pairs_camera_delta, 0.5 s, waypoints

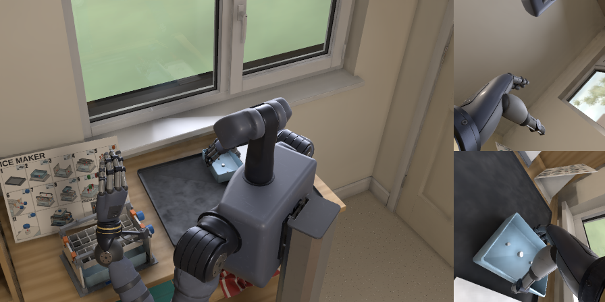R -17 39 2280, -14 59 79, -91 25 -34, 96, tips 16 -23 118, 21 111 121, 4 108 125, -13 108 121, -29 104 102. L -301 38 1418, -35 -88 31, -52 46 72, 96, tips 15 12 123, 21 -106 124, 4 -106 125, -13 -107 122, -28 -104 102. Base. Camera 1532, 3 -77 -64

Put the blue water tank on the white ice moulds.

R: position x=-1 y=-18 z=-18 rotation rx=-0.1 ry=-0.1 rz=+0.3 thumb thumb_x=-3 thumb_y=+9 thumb_z=+3 index index_x=+0 index_y=-12 index_z=+4 middle middle_x=+0 middle_y=-12 middle_z=+2 ring ring_x=+1 ring_y=-5 ring_z=+1 little little_x=+0 little_y=-2 little_z=+2 | L: position x=+0 y=+0 z=+0 | base forward=+0 left=+0 turn_left=+0.0
